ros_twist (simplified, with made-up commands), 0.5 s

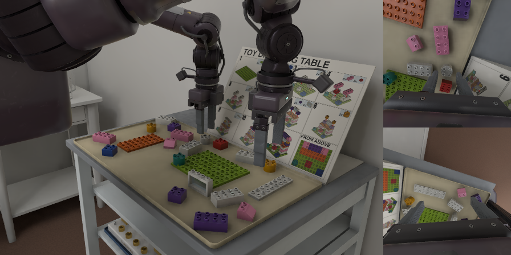R 475 -215 135, 0 0 -100, -93 -37 0, 110. L 602 110 55, 0 0 -100, 98 19 0, 42. Base. Camera -60 -610 422, 60 72 -35, 77 -64 0

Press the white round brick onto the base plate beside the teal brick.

right_twist: {linear: {x: 0.000, y: 0.000, z: 0.000}, angular: {x: 0.00, y: 0.00, z: 0.00}}
right_gripper: {position: 0.110}
left_twist: {linear: {x: -0.001, y: -0.002, z: -0.052}, angular: {x: 0.00, y: 0.00, z: -0.04}}
left_gripper: {position: 0.042}
cmd_vel: {linear: {x: 0.000, y: 0.000}, angular: {z: 0.000}}
